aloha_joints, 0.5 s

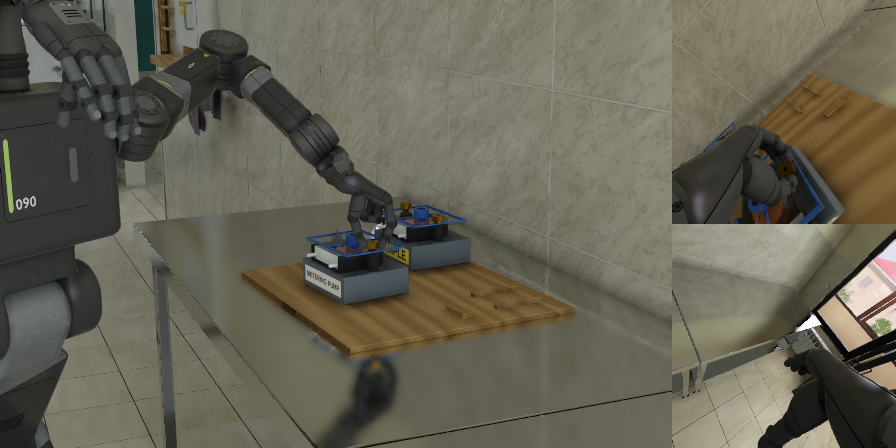R joints 113 42 -66 97 -99 105 -129, 462 -198 451, 0 0 -100, 100 0 0, 96, tips 15 -12 123, 21 106 124, 4 106 125, -13 107 122, -28 104 102. L joints 52 116 -73 127 51 -60 90, 255 564 121, -2 0 -100, -53 -85 1, 17, tips 17 -31 123, 24 -64 125, 6 -64 125, -10 -40 63, -21 -39 56. Torso joints 360. Camera 1436 -937 616, -63 74 -23, 77 64 -2
[0.899, 2.023, -1.282, 2.216, 0.889, -1.040, 1.576, 0.18, 0.017, -0.031, 0.123, 0.024, -0.064, 0.125, 0.006, -0.064, 0.125, -0.010, -0.040, 0.063, -0.021, -0.039, 0.056, 1.969, 0.736, -1.150, 1.689, -1.731, 1.835, -2.250, 1.00, 0.015, -0.012, 0.123, 0.021, 0.106, 0.124, 0.004, 0.106, 0.125, -0.013, 0.107, 0.122, -0.028, 0.104, 0.102, 0.360]

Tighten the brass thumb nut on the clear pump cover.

[0.662, 2.177, -1.279, 2.075, 1.401, -0.309, 0.536, 0.02, 0.016, -0.050, 0.117, 0.022, -0.054, 0.122, 0.006, -0.053, 0.121, -0.010, -0.040, 0.058, -0.021, -0.040, 0.053, 1.969, 0.737, -1.150, 1.689, -1.731, 1.835, -2.250, 1.00, 0.015, -0.012, 0.123, 0.021, 0.106, 0.124, 0.004, 0.106, 0.125, -0.013, 0.107, 0.122, -0.028, 0.104, 0.102, 0.359]
